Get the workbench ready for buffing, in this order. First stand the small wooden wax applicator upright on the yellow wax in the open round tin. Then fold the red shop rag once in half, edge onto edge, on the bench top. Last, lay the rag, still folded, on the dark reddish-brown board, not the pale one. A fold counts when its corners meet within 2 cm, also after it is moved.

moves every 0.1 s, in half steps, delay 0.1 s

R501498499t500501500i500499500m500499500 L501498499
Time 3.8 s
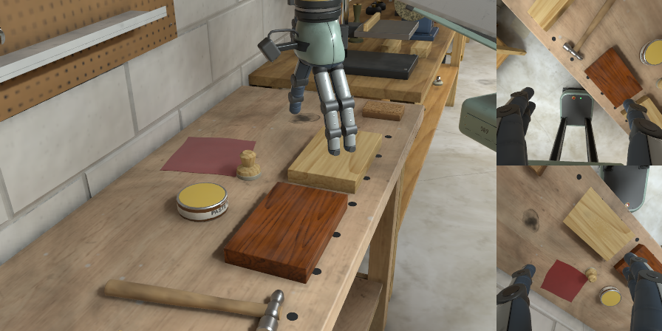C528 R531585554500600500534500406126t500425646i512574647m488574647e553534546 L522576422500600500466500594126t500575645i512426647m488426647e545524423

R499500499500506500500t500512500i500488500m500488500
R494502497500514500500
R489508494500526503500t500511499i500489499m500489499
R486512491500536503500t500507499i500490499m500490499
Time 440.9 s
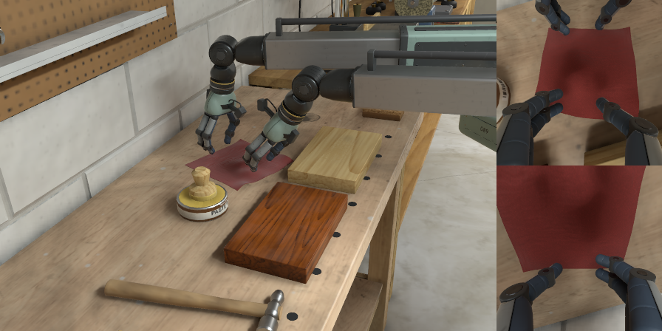C528 R475645553486599507431496428048t500467645i512532647m488532646e508584543 L502645527457586529569511572048t500534646i512468646m488468647e551591498

R507528507499504499500 L503526503499504499500
R504520504
L501508499500502500500
R501500499
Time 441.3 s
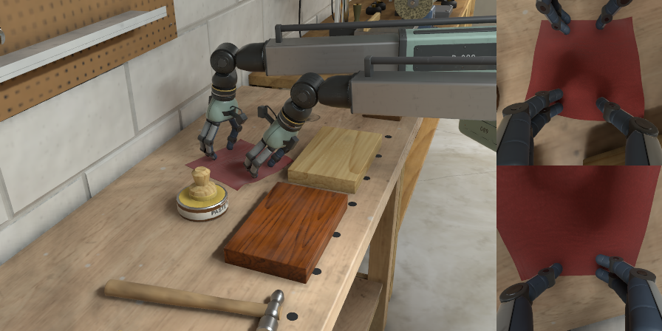C528 R476649555487599507430496429048t500467645i512532647m488532646e508587545 L502649528458586529570511570048t500534646i512468646m488468647e550594499

hold
hold
Lt500499499
hold
hold
R500498497
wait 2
Rt500501500
R500500497 L500500500t500500501
R500502497
L500502500
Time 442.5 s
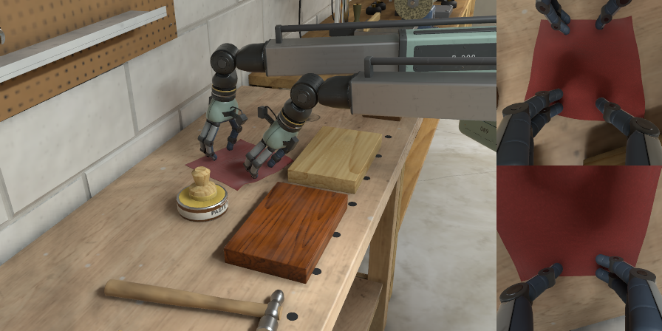C528 R476649554487599507430496429048t500467645i512532647m488532646e508587544 L502649528458586529571510570047t500533645i512468646m488468647e550594499

hold
hold
R500502500 Lt500501500
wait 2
Rt500501500i500499500m500499500 Lt500499500i500501500m500501500
R500504500t500506499i500496499m500496499 Lt500494499i500505499m500505499
Rt500501500i500499500m500499500 L499504499t500488497i500509498m500509498
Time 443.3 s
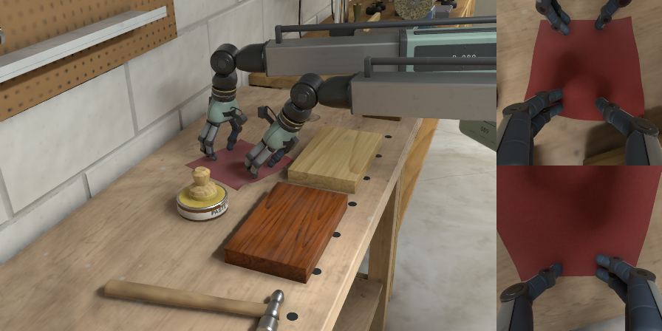C528 R476649554487599507430496429046t500468645i512531647m488531646e508588544 L502649528458586529571510570045t500532645i512469646m488469647e550594499

Rt500506499i500495499m500496499 L499504499499500501500t500484496i500512498m500512497
Rt500510498i500492499m500492499 Lt500486497i500511498m500511498
Rt500513497i500490498m500490498 Lt500506503i500497502m500498502
R501502499t500512498i500491499m500491499 Li500494502
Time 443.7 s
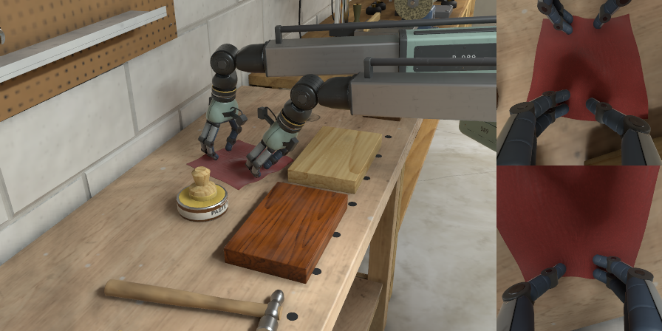C528 R476650554487599507430496429031t500477643i512525645m488524645e508588545 L502650528458586529571511570021t500518642i512480645m488478645e550594499

Ri500492499m500493499 Lm500493503
Rt500491503i500505502m500506502 Lt500506501m500493502
Rt500489503i500508502m500507502 Lt500506501
Rt500489503i500511503 Lm500494501
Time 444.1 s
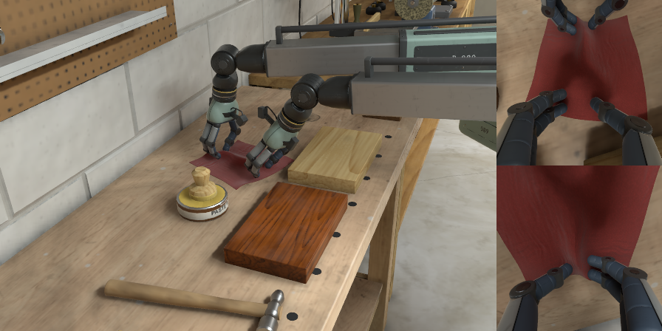C528 R476650555487599507430496429029t500477644i512522645m488524646e508588545 L502649528458586529570511570035t500526645i512473646m488474647e550594499

Rt500492502i500509502 Lt500505501
R500498500i500507502 L500498500t500506501
Rt500494501
Lm500499500
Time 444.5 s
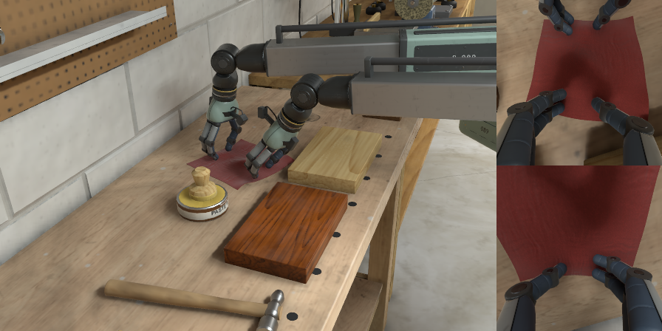C528 R476649555487599507430496429039t500472646i512529647m488526646e508587545 L502649528458586529570511570040t500528645i512473646m488470647e550594499

Lt500504501m500502499
Ri500502500 Lm500503499
Ri500501500
R501502499t500499500 L503500500t500502501m500502500
R504500502t500500501 L504500502
R508500506i500499499 L508500506
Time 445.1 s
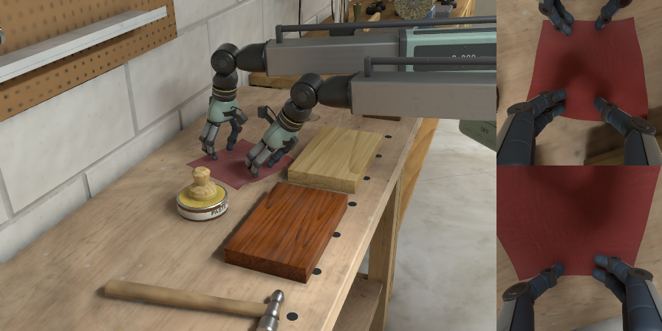C528 R476649555487599507430496429041t500470646i512530647m488526646e508587545 L502649528458586529571511570039t500530646i512473646m488472647e550594499

R512500510t500501500 L511500509t500501500
R515502513i500498499 L515500513
R517500517t500499500i500498500 L515500516
R515500516 L514500515
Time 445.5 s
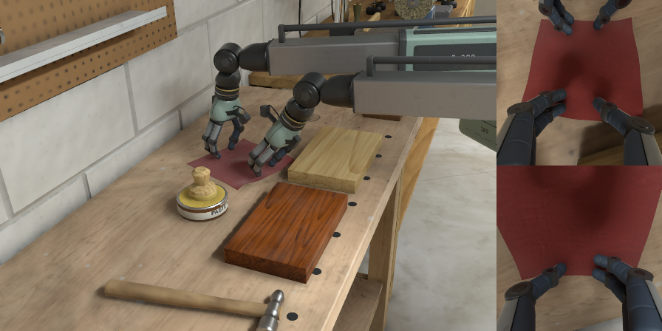C528 R478649557487599507430496429037t500473645i512529646m488526646e510588546 L504649530458586529571511570038t500529646i512473646m488473647e552594501

R514500515 L512500513
R510490507 L510488507
R506474503t500497501i500499500 L506468503
R503458500 L503448497t500501500
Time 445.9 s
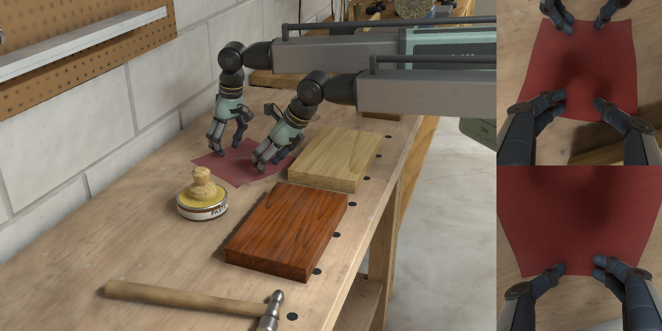C528 R480648559487599507430496429039t500471646i512527647m488526646e512586548 L506648532458586529571511570040t500530646i512473646m488473647e554592502

R501448499t500501500 L503438492500498500500t500499500
R501450499 L506436475502490496500t500498500
R500452497 L513440455500480492500
R500464497 L513454455502480490500
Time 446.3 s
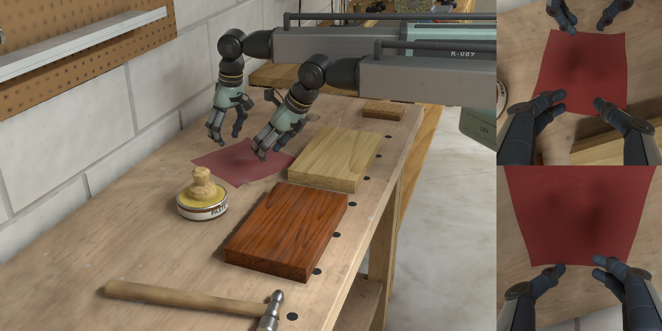C528 R480640559487599507430496429038t500472646i512527647m488526646e512579548 L507637529458587527567509573038t500529646i512473646m488473647e554583500

L511474471
L505490487500496497500
hold
hold
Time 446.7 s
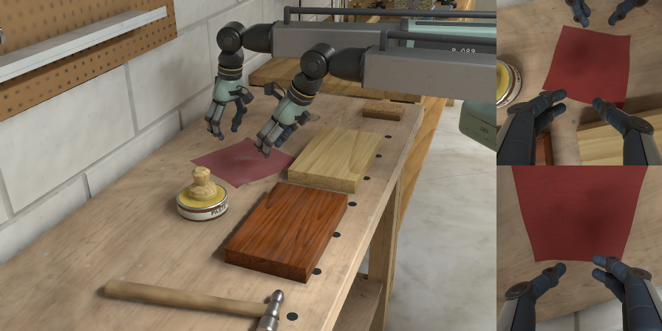C528 R480638559487599507430496429038t500472646i512527647m488526646e512577548 L508634525459588525563508577038t500528646i512473646m488473647e555580498

Rt500498500i500502500m500503500 L509482469500486494500t500502500i500498500m500498500
R501498499500502500500t500495500i500505500m500506500 L520464440500472486500t500505500i500495500m500495500
R502498496499508501500 L526450414502462482500i500495500
R500498492499518501500 L528448410501460480500
